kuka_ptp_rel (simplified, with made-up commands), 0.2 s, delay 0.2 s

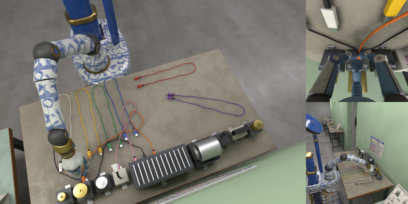R joints 44 41 34 83 -16 31 -72, 682 -201 45, 53 1 -84, 41 87 27, 10, tips 0 -6 143, 10 8 146, 17 -10 95. Torso joints 401. Base. Camera 859 55 1086, -37 15 -92, 33 94 2

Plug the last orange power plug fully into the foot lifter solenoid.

PTP_REL {A1 -0.38, A2 0.47, A3 -0.14, A4 -0.91, A5 -0.10, A6 0.41, A7 0.04}
GRIP(10.2)
